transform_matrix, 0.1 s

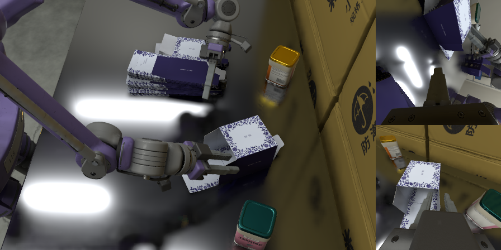R 585 -197 90, 79 23 -57, 28 -96 0, 30. L 557 35 87, -28 -72 -64, -19 -61 77, 0. Camera 423 -690 877, 7 62 -78, 100 -10 2
right matrix: 0.548 0.283 0.788 0.585 0.161 -0.959 0.232 -0.197 0.821 0.000 -0.571 0.090; gripper: 0.030
left matrix: 0.942 -0.190 -0.275 0.557 -0.333 -0.613 -0.717 0.035 -0.033 0.767 -0.641 0.087; gripper: 0.000

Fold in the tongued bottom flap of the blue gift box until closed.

right matrix: 0.548 0.283 0.787 0.614 0.162 -0.959 0.232 -0.188 0.821 0.000 -0.572 0.069
left matrix: 0.942 -0.190 -0.276 0.556 -0.333 -0.613 -0.717 0.035 -0.033 0.767 -0.641 0.087
